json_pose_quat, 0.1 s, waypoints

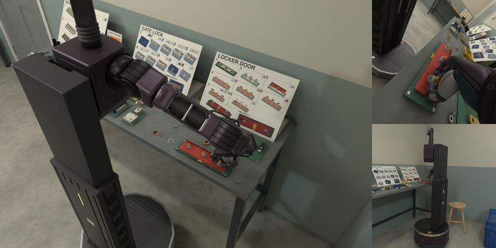R 285 -367 816, 0 0 -100, 0 100 0, 13, tips 14 22 91, 14 56 92, 5 38 54, -9 35 49, -18 34 44. Base. Camera -452 -721 1803, 59 43 -68, 59 -81 0
{"arm": {"position": [0.285, -0.367, 0.816], "rotation": [0.001, 0.002, 1.000, -0.001], "gripper": 0.013, "thumb": [0.014, 0.022, 0.091], "index": [0.014, 0.056, 0.092], "middle": [0.005, 0.038, 0.054], "ring": [-0.009, 0.035, 0.049], "little": [-0.018, 0.034, 0.044]}, "base": [0.000, 0.000, 0.000]}

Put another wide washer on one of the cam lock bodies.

{"arm": {"gripper": 0.000, "thumb": [0.014, 0.024, 0.090], "index": [0.015, 0.052, 0.090], "ring": [-0.009, 0.035, 0.048]}}
